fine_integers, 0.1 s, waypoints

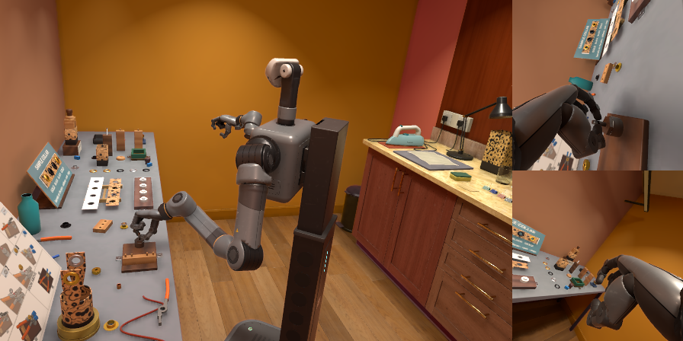R 529 -396 308, 57 -9 -82, 81 -14 57, 16, tips 17 24 108, 26 69 109, 6 44 75, -13 40 67. L 482 275 53, 24 48 -84, -97 7 -23, 1, tips 17 -32 108, 25 -55 109, 6 -44 67, -13 -42 59. Base. Camera -357 1269 809, 35 -87 -34, -91 -40 9
52878,-39635,30755,20112,16947,5423,1611,1739,2363,10751,2595,6872,10920,560,4377,7475,-1308,3991,6667,48226,27452,5299,-18259,18452,2462,87,1664,-3206,10793,2463,-5478,10921,560,-4409,6661,-1340,-4171,5905,0,0,0

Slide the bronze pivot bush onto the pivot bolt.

52884,-39641,30756,20155,16897,5416,1587,1742,2389,10824,2646,6872,10917,560,4398,7446,-1332,4020,6584,48208,27454,5367,-18304,18301,2445,1380,1664,-2206,10893,2563,-6777,10921,560,-4409,7061,-1340,-4071,6305,2,0,-1
